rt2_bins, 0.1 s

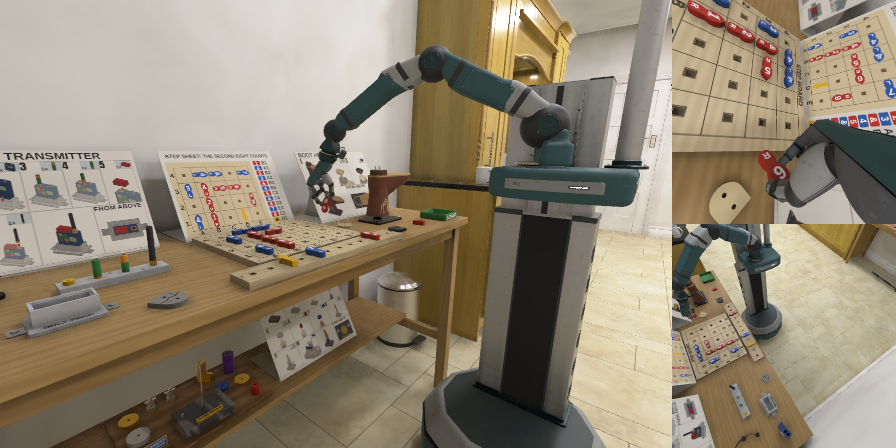R 254 -606 81, -39 13 -91, 67 -64 -37, 12, tips 15 29 124, 15 67 125, 7 45 63. Base. Camera 1106 216 250, -72 -66 -21, -67 74 1

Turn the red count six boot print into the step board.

0 142 128 128 122 120 120 255 128 128 128 128 128 128 128 128 128 128 128 128
